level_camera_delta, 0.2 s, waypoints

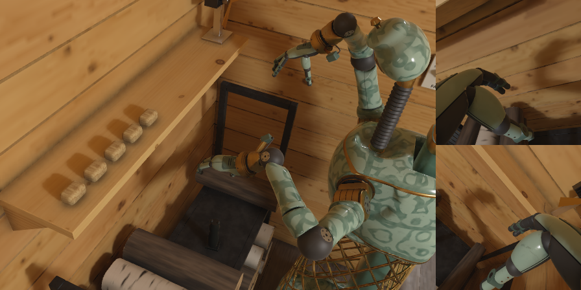R 246 582 957, 0 100 0, -91 0 41, 81, tips 13 -10 103, 18 89 104, 3 90 105. L 51 771 766, -14 90 42, 99 16 -2, 71, tips 13 2 104, 18 -81 105, 4 -82 105. Camera 1235, 4 66 75, 100 -7 0

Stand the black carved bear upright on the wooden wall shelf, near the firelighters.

R500500500500500500500 L501551513514490501501t500500500i500499500m500500500
